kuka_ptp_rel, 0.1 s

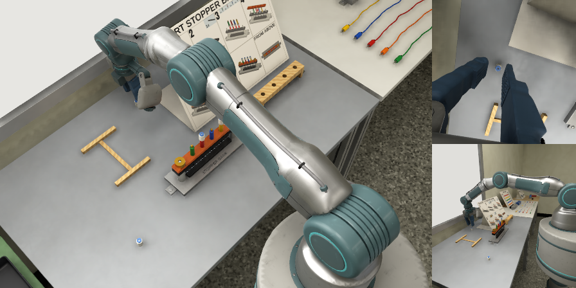R joints -1 73 47 -10 59 -89, 782 -19 58, 1 -15 -99, -100 -10 0, 29. Torso joints 276. Camera -98 416 1187, 43 -36 -82, -64 -77 0

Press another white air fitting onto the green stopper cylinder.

PTP_REL {A1 -0.05, A2 0.57, A3 -0.20, A4 -0.04, A5 -0.36, A6 0.12}
